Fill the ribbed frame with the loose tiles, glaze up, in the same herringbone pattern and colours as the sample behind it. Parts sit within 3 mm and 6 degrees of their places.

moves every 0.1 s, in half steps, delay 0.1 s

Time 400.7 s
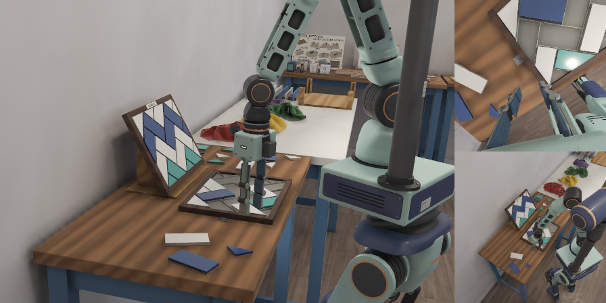C516 R519622546500600501555499583047e562475554

R476508373497470501500
R478514379497472501500
R482516400498478499500
R486516424498484499500
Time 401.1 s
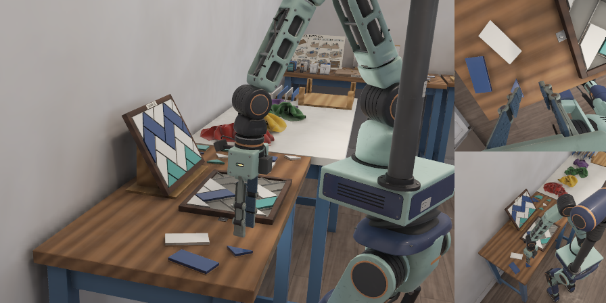C516 R514624521500600501537499593047e556480543

R490514453497490501500
R495508477497494501500
R498504493
hold
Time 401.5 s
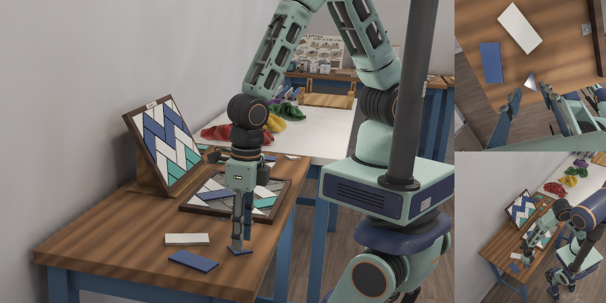C516 R513626514500600500532500595047e553482539

hold
hold
R495514503
R488526505
R491526503
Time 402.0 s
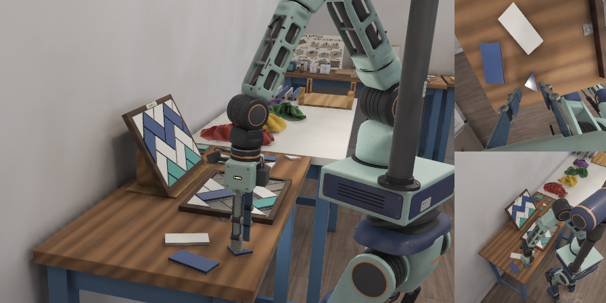C516 R512628514500600500532500595047e551484539

R496516501500500500480
hold
hold
R502500501
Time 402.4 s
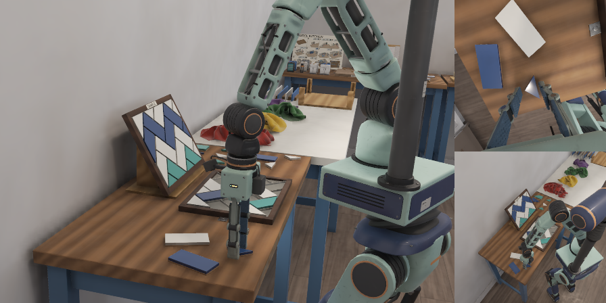C516 R511631514500600500532500595035e549485538

hold
hold
R500496500500500500494
R501480504
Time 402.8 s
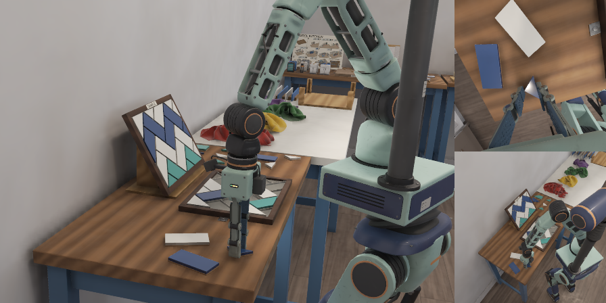C516 R511631514500600500532500595031e549485538

R501464515
R504456547
R507458582
R511472609500498500500
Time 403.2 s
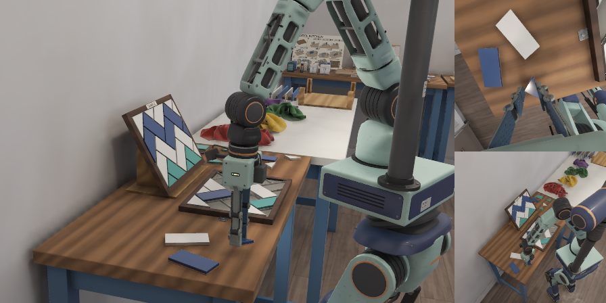C516 R512623522500600500532500595030e556479546

R513490624
R511500630
R512500632503498499500
R513500630502496501500
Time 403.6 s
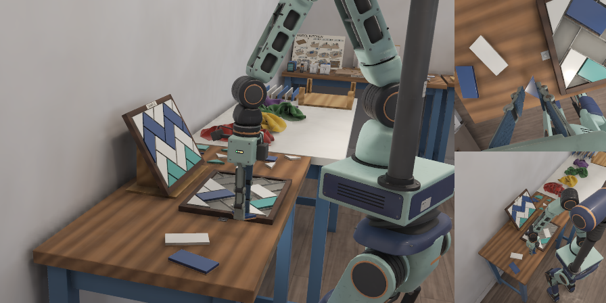C516 R515621549500600499531501595030e560476560

R513500630
R512500632503498499500
R512500632503498499500
R512500632502498501500
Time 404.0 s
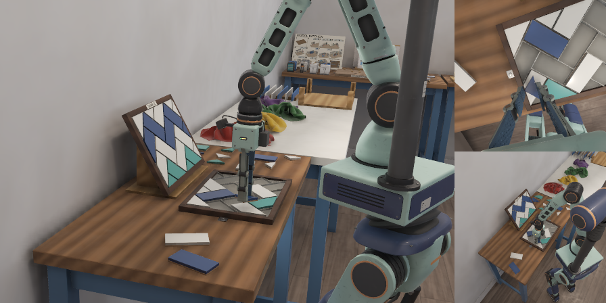C516 R518621577500600499529501596030e563476573

R512500634502498501500
R514500633
R513500630502496501500
R511500630
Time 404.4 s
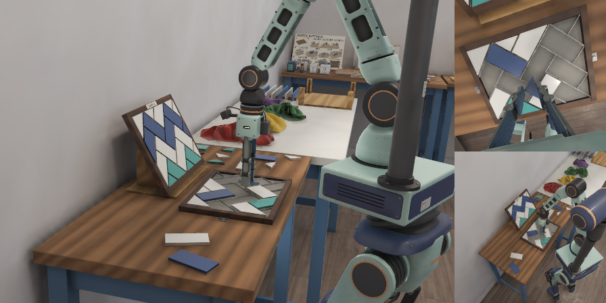C516 R521621606500600499528501596030e564478586

R510500625
R509502602503498499500
R507504576
R504508545
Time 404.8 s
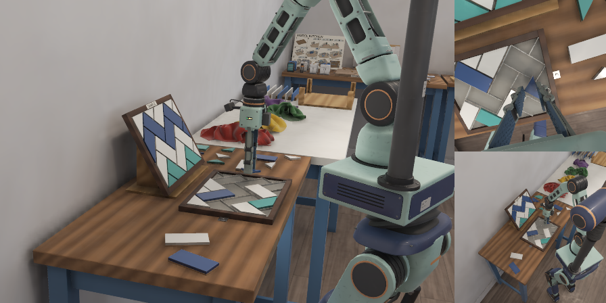C516 R523621630500600499525501597030e565482597

R503514524
R499514508
R499510502
hold
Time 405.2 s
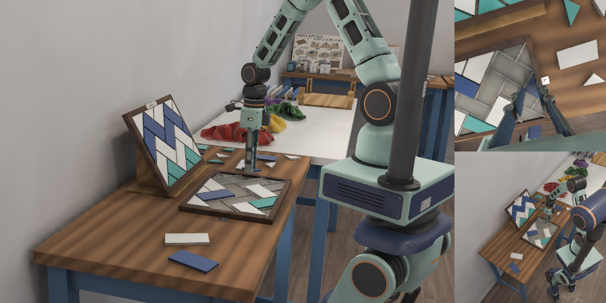C516 R523624635500600500525500597030e564484600

R501504498
hold
hold
hold
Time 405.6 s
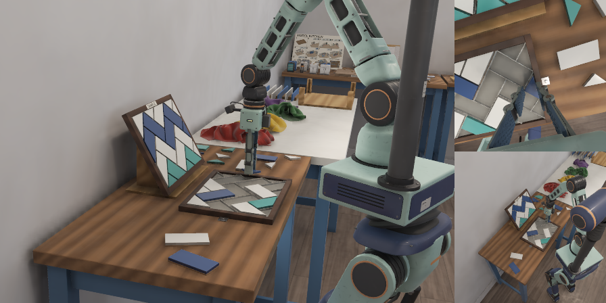C516 R523625635500600500525500597030e563484600

R502504501
R502510501
R502514501
R500514500
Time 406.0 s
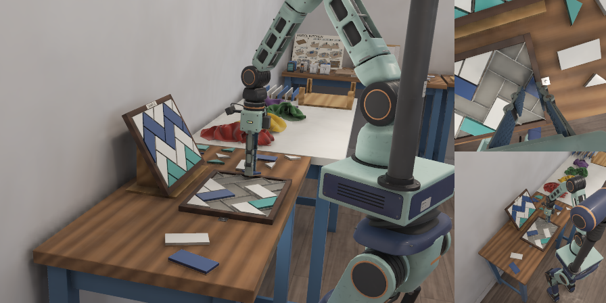C516 R524627635500600500525500597030e563485601

R500512500
R500508500500500500510
R500504500500500500509
hold
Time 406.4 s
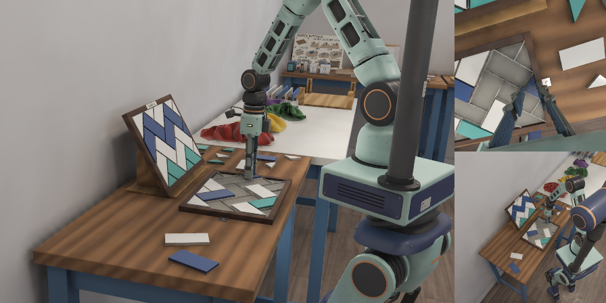C516 R524628635500600500526500597040e562486602

hold
R500496500
R503480503
R509466511500500500506
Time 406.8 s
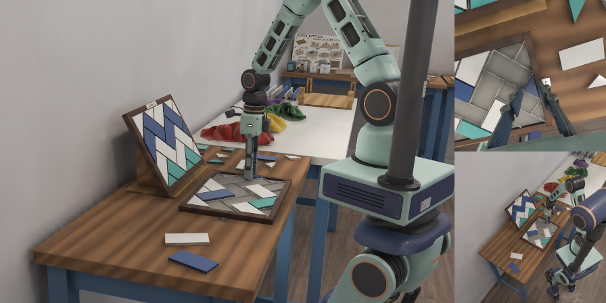C516 R524627636500600500525500597040e563485601

R524468537499502502500
R539480567
R556490594500504500500
R564498602500504500500
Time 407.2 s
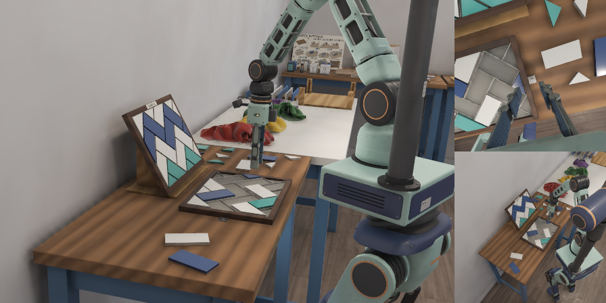C516 R532622649500600500527500596047e569485605

R566500607500504500500
R566500607500504500500
R565502605501504498500
R566502607503504499500
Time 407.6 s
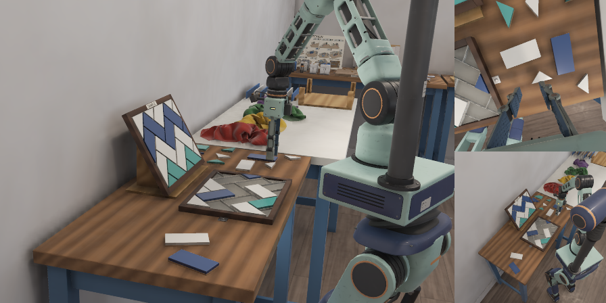C516 R547622672500600499530501595047e576490617

R563508604502504501500
R564514602502504501500
R551520584
R540518565502502501500
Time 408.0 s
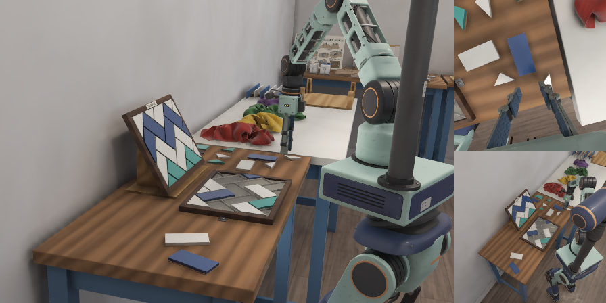C516 R561625695500600499532501595047e582500628

R523512539
R511508518503502499500
R503504505
hold
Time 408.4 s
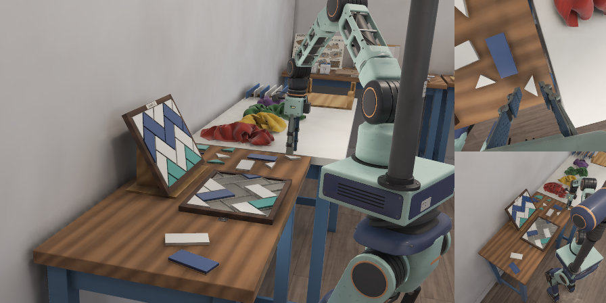C516 R564627699500600500533500594047e584504632

hold
hold
R501516496
R502528494
R502526494
